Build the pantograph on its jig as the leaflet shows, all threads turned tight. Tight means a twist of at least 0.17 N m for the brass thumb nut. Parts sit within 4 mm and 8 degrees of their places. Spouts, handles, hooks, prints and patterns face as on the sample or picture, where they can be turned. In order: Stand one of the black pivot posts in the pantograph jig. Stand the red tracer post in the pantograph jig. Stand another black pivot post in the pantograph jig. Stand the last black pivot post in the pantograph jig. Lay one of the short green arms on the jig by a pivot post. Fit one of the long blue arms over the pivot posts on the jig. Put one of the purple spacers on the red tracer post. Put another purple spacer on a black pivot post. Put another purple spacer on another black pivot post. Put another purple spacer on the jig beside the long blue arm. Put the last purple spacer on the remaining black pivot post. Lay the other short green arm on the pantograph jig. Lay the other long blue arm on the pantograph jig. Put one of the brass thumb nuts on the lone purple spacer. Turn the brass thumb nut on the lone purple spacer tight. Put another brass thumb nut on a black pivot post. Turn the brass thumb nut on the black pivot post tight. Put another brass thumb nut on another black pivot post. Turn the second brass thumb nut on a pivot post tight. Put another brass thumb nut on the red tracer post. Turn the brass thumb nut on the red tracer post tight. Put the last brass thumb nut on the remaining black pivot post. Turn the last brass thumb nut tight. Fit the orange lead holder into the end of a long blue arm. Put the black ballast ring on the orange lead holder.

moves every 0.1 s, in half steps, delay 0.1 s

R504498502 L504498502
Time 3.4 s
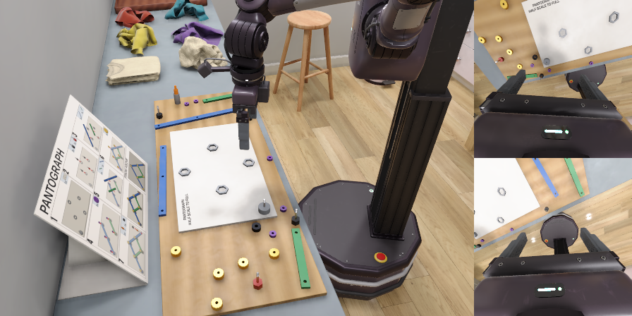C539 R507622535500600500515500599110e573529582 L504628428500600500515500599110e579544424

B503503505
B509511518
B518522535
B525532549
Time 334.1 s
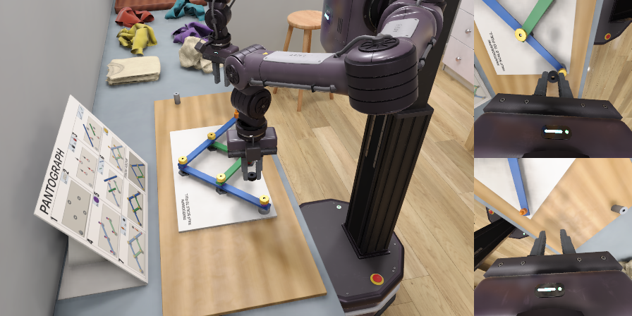C539 R481654535500600500416500554029e507558599 L505660427500600499599500512020e549566375

R448498587 L489498609503476500500e417488567
R450500586 L489498609503476500500e420486578
R451510581 L489498606500478500500e426496581
R457520573 L487498607500478500500e433494588
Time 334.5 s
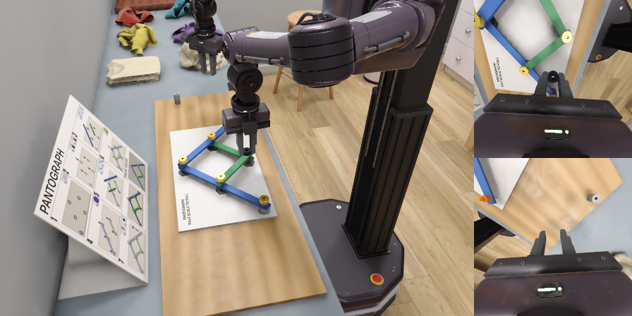C539 R469654554500600499416500554029e514560607 L502660452500600500596500529020e531562390

R471526548 L487500607501476501500e441488594
R487528524 L489500606501476501500e449500597
R497514506 L490498605501478501500e458498600
R501502499 L490498605500478500500e466492603
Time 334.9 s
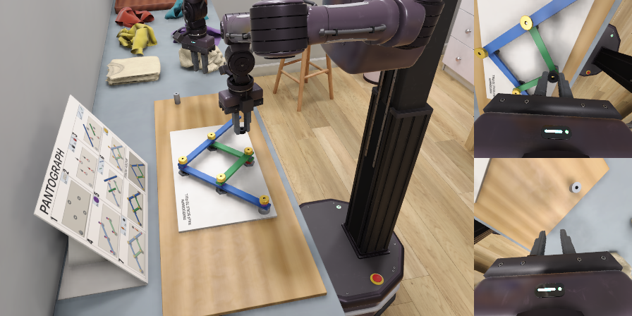C539 R462660566500600500416501554029e515561608 L499660476500600499589500545020e517561411

L489498606501478501500e475502603
L489500606501478501500e482514599
L489504600500478500500
L490510590500480500500
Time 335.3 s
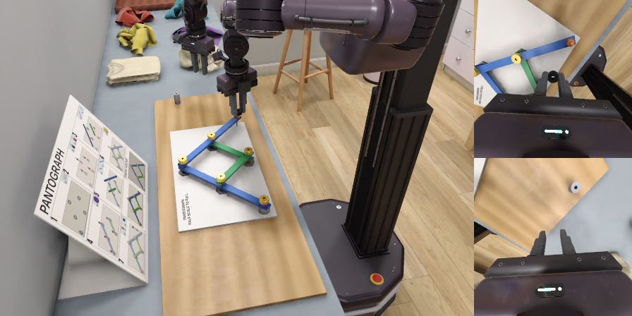C539 R462661566500600500416500554029e515562608 L496660500500600499580500560020e511562434

L496520562501488501500
L498526530
L500518508501498501500
hold
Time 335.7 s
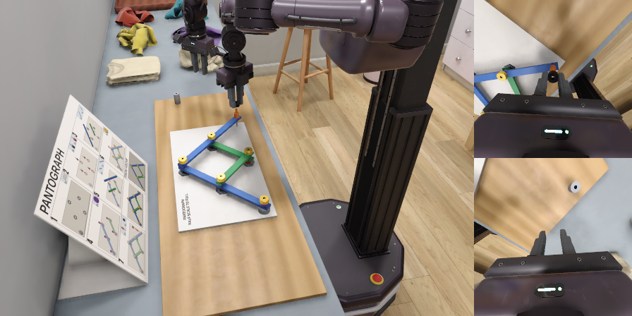C539 R462661566500600500416500554029e515562608 L494664515500600499574500567020e511567448

hold
hold
hold
hold
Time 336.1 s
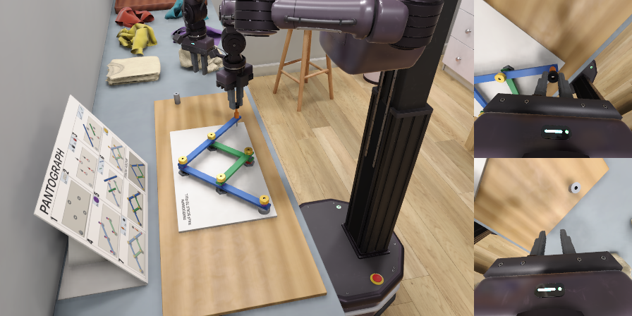C539 R462661566500600500416500554029e515562608 L494665515500600500573500568020e511568449

R503498497 L501498496
R504498496
hold
hold
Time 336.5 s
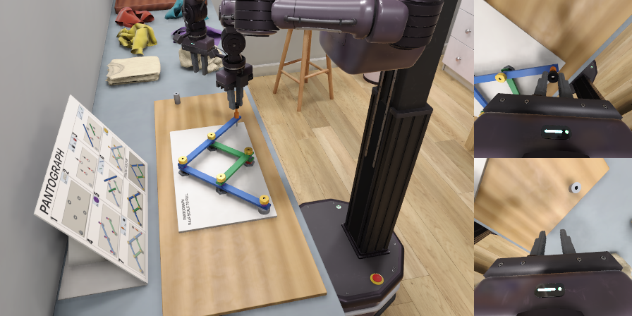C539 R462661566500600500416500554029e515562608 L494665514500600500573500568020e511568448

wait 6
L503500497
L504502496
L506506494
L506508497
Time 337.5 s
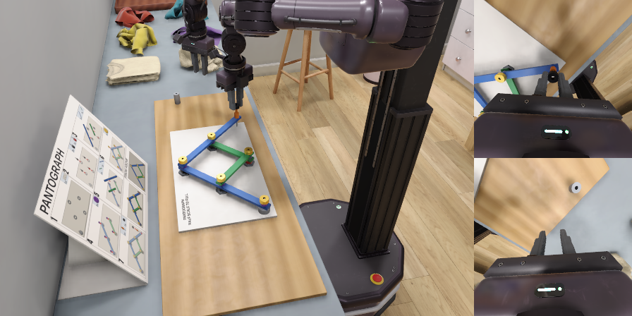C539 R462661566500600500416500554029e515562608 L494666514500600500573500568020e511568448

L504508499
L501510499
L501510499
L503510500
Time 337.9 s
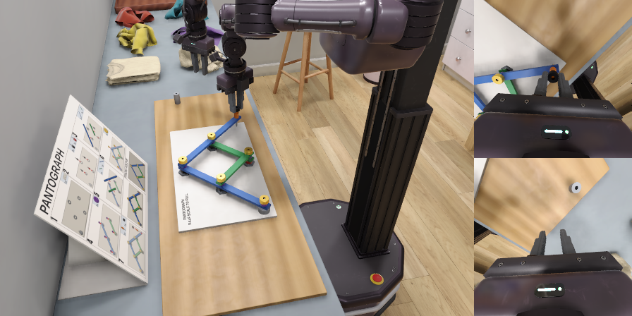C539 R462661566500600500416500554029e515562608 L494668514500600500573500568020e511569448

L503510497
L503508497
hold
hold
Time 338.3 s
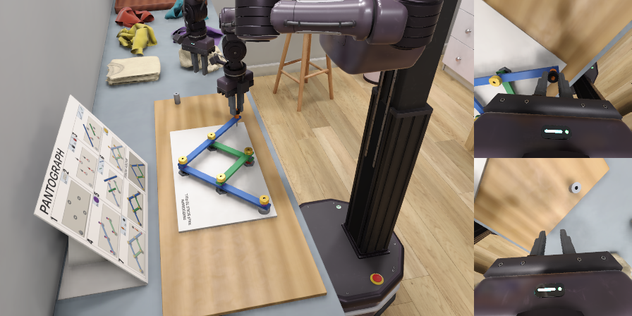C539 R462661566500600500416500554029e515562608 L494670514500600500573500568020e511571449

L503498497500500500512
hold
hold
hold
